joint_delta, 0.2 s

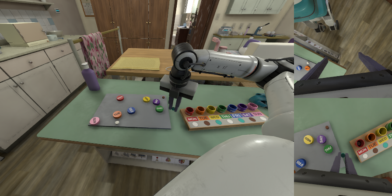R joints 96 72 -83 129 -91 104 119, 363 -332 1017, 10 -17 -98, -89 -46 -1, 17. L joints 129 55 -95 104 120 -110 54, 380 269 1184, 0 0 -100, 0 100 0, 128. Torso joints 384. Head -32 40. Camera 142 -45 1362, 65 -40 -64, -52 -85 0

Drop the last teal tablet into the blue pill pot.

R494605511515493508452499 L500500500501500500501500 E501501
